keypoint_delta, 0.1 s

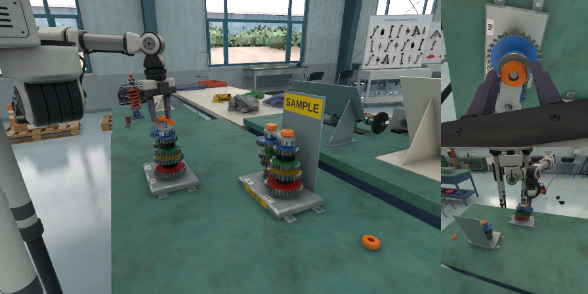R -205 181 805, 0 100 -1, 72 0 70, 43. Base. Camera 389, -1 35 94, 100 3 0

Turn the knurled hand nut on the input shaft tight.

R499501500524499485480499515 B500500500
